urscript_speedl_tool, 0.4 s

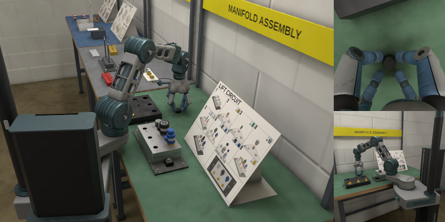R 64 770 1412, 0 100 1, 65 0 76, 42, tips 0 -30 157, 30 0 157, 0 31 157, -31 0 157. Base. Camera 1701, 0 49 87, 100 -1 0

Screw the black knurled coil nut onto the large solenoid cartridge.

speedl(in_tool([-0.001, 0.001, 0.025, 0.00, 0.00, 0.00]), a=5)
rq_move(212)
set_thumb([0.000, 0.016, 0.000])
set_index([-0.016, 0.000, 0.000])
set_middle([0.000, -0.012, 0.000])
set_ring([0.014, 0.000, 0.000])
set_base([0.000, 0.000, 0.000])
